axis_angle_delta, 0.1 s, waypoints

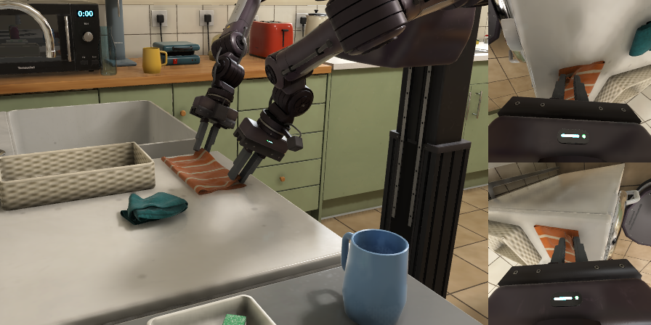R 385 -266 874, 46 25 -85, -89 8 -46, 16. L 389 -50 875, 45 -27 -85, 89 5 46, 16. Base. Camera 848 890 1258, -43 -85 -32, -90 44 2

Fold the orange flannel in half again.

right position: -1.2 0.5 1.9; rotation: 0.87 0.49 -0.04 0.9
left position: -1.1 0.7 2.0; rotation: -0.50 0.69 -0.53 0.7
base: 0.0 0.0 0.0
